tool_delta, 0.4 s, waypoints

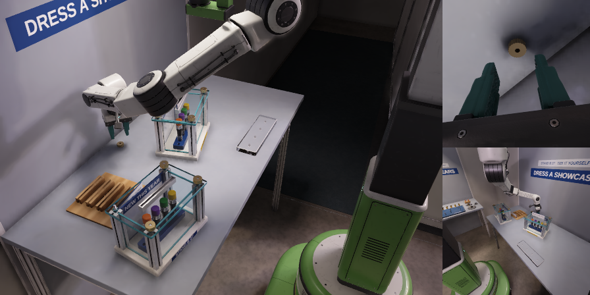R -372 837 1169, -10 97 21, -90 0 -44, 44. Base. Camera 906, 1 61 79, 100 -1 0

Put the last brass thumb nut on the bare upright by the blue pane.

R506502550500500500500 B500500500
